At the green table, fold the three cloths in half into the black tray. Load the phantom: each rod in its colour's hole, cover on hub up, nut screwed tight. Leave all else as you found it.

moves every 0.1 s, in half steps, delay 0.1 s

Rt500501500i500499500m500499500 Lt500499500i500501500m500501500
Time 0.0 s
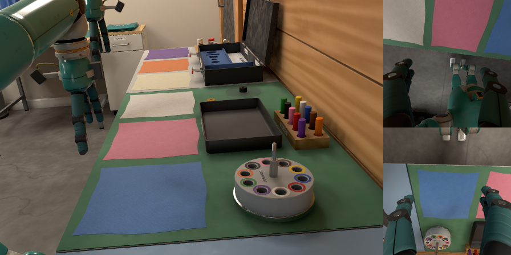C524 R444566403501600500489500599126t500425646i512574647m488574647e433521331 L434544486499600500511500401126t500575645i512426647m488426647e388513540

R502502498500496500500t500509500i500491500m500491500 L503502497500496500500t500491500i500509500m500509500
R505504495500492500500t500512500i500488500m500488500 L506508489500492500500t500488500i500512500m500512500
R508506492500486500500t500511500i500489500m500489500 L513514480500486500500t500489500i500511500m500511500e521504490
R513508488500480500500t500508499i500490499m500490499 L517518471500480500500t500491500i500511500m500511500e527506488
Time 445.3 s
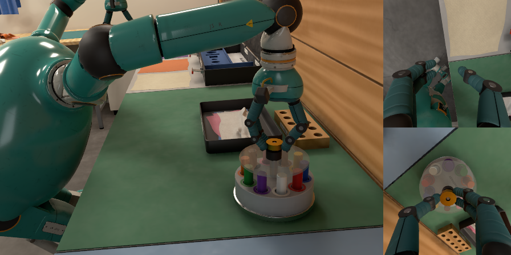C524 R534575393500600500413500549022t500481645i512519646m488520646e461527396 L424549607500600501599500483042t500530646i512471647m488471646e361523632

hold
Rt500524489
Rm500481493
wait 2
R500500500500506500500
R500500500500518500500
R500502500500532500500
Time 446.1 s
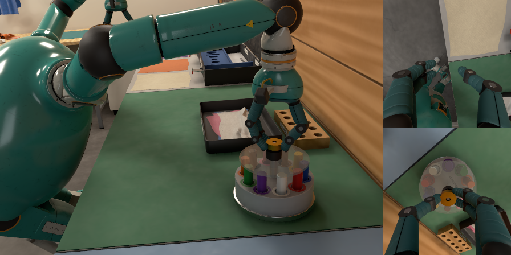C524 R534575393500600500415500552020t500481645i512518646m488519646e461527396 L424549607500600501599500483042t500530646i512471647m488471646e361523632

R500502500500544500500
R498504500500552500500
R498504500500554500500
R500502500500554500500
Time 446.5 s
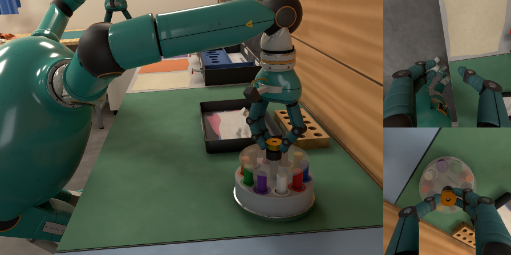C524 R534575393500600500437500578020t500481645i512517646m488519646e461526396 L424549607500600501599500483042t500530646i512471647m488471646e361523632

R500504500500556500500
R500504500500556500500
R500502502500554500500
R500502502500554500500
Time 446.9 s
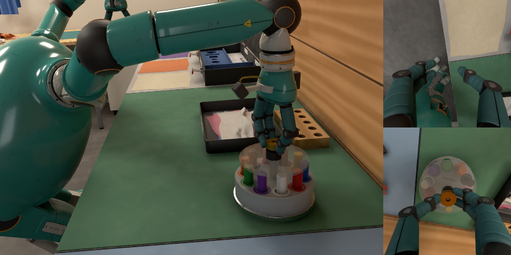C524 R534575393500600500475500597020t500481645i512517646m488519646e460525397 L424549607500600501599500483042t500530646i512471647m488471646e361523632

R500504502500554502500
R500504502500554502500
R500502502500556500500
R500502502500556500500
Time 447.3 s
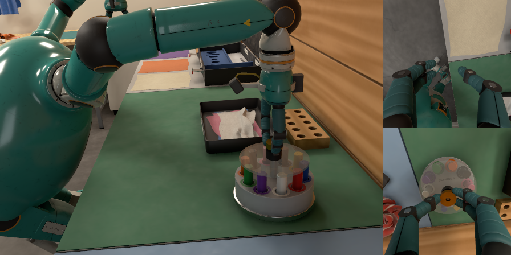C524 R533575393500600500511500599020t500481645i512517646m488519646e460524397 L424549607500600501599500483042t500530646i512471647m488471646e361523632

R500504502500554500500
R500504502500554500500
R500502502500554500500
R502502502500554502500
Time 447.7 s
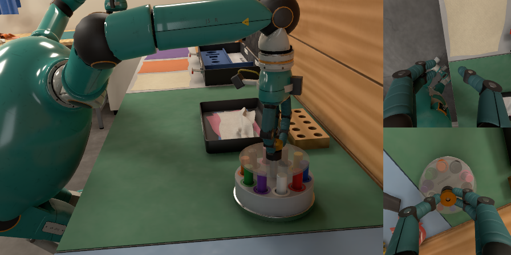C524 R533575394500600500555500583020t500481645i512517646m488519646e459522398 L424549607500600501599500483042t500530646i512471647m488471646e361523632

R502504502502554502500
R502504502500556500500
R502502502500556500500
R502502502500554500500
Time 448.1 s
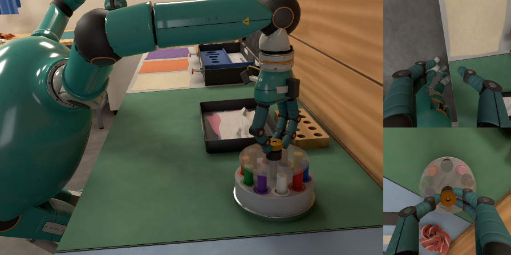C524 R533575394500600500584500554020t500481645i512517646m488519646e460521399 L424549607500600501599500483042t500530646i512471647m488471646e361523632

R502504502500554500500
R502504502500554500500
R502502502500554500500
R502502500500554500500
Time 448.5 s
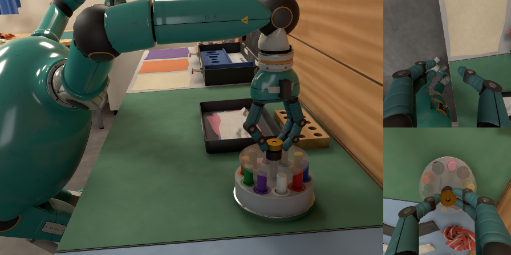C524 R533575394500600500599500515020t500481645i512517646m488519646e459519400 L424549607500600501599500483042t500530646i512471647m488471646e361523632

R502504500502556500500
R502504500500556500500
R502502500500554502500
R502502500500554502500
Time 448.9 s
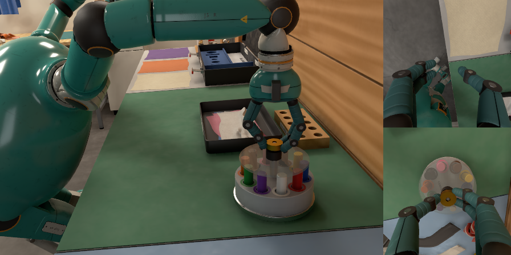C524 R533575394501600500596499474020t500481645i512517646m488519646e460518401 L424549607500600501599500483042t500530646i512471647m488471646e361523632

R502504500500556500500
R502504500500548500500
R500500500500492500500t500524488i500481493m500480492
hold
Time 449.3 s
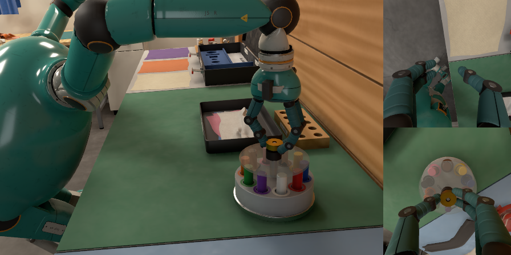C524 R534575394500600500583500444020t500481645i512517646m488519646e460517402 L424549607500600501599500483042t500530646i512471647m488471646e361523632

hold
hold
hold
Rt500526487i500479492m500479492
R500502500500504500500t500527486i500478491m500478491
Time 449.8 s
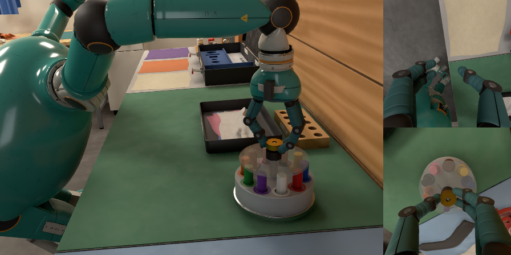C524 R533575394500600500588499453020t500481645i512517646m488519646e459517402 L424549607500600501599500483042t500530646i512471647m488471646e361523632

R500504500500510500500
R500506500500512502500
R500508498500510502500
R500506498500510502500
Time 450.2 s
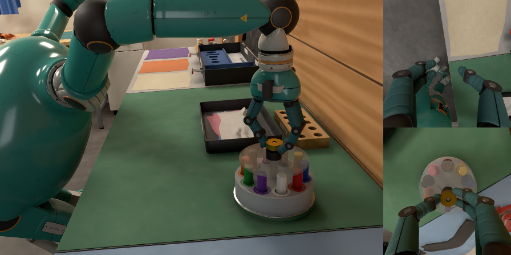C524 R533575394501600500584499446020t500481644i512517646m488519646e460516402 L424549607500600501599500483042t500530646i512471647m488471646e361523632

R500506498500512500500
R500506498500512500500
R500506498500512502500
R500508498500512502500
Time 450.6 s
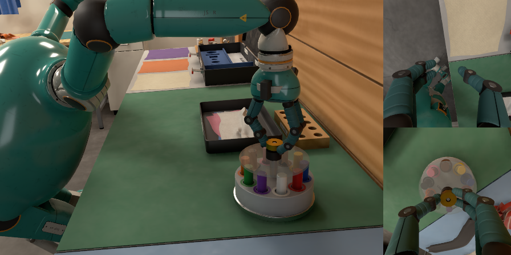C524 R534575395501600499580499440020t500481644i512517646m488519646e460516402 L424549607500600501599500483042t500530646i512471647m488471646e361523632

hold
R500506498502506502500
R500506498502506502500
R500506498500506500500
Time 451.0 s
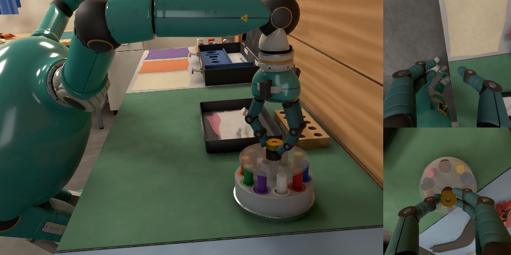C524 R534575395500600500578500437020t500481644i512517646m488519646e460516402 L424549607500600501599500483042t500530646i512471647m488471646e361523632

R500506498500506500500
R500506498500506502500
R500506498500508502500
hold
